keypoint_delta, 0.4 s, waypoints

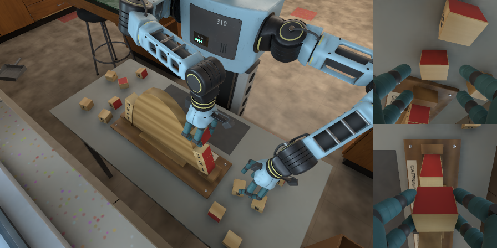R 37 530 372, 0 100 0, -61 0 -79, 40, tips 18 -28 131, 19 28 131, -19 28 131, -19 -28 131. L 196 680 280, -32 94 10, -28 0 -96, 56, tips 18 36 131, 19 -36 131, -19 -36 131, -19 36 131. Base. Camera 1520, -1 79 61, 100 1 0

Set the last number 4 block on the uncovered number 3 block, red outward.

R498544511495500486513500510t500508499i500486497m500487497r500513497 L499500499499500498503499506t500500500i500500500m500500500r500500500 B500500500
